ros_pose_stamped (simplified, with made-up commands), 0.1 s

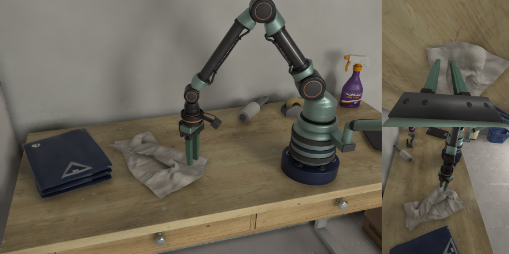R 360 -100 29, -1 0 -100, 71 70 0, 25. Camera 587 870 718, -19 -85 -50, -97 23 -1
pose: {position: {x: 0.3605, y: -0.1003, z: 0.0292}, orientation: {x: -0.388, y: -0.922, z: 0.000, w: 0.003}}
gripper: {position: 0.0255}

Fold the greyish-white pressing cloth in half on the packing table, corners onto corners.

pose: {position: {x: 0.3606, y: -0.1024, z: 0.0175}, orientation: {x: -0.388, y: -0.922, z: 0.000, w: 0.002}}
